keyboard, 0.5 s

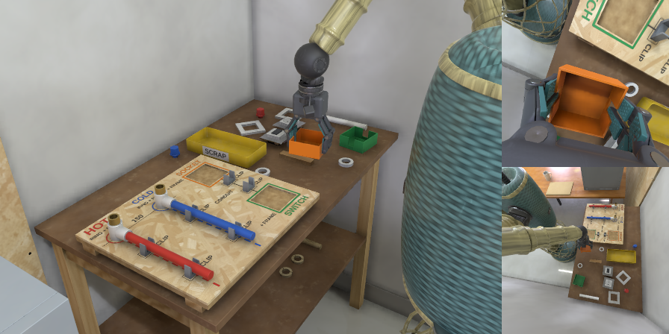R 140 614 1183, 0 100 1, -90 0 43, 85. Base. Camera 739, -2 50 87, 100 3 0

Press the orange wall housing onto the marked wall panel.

> a114 r5 s2 e4 x10
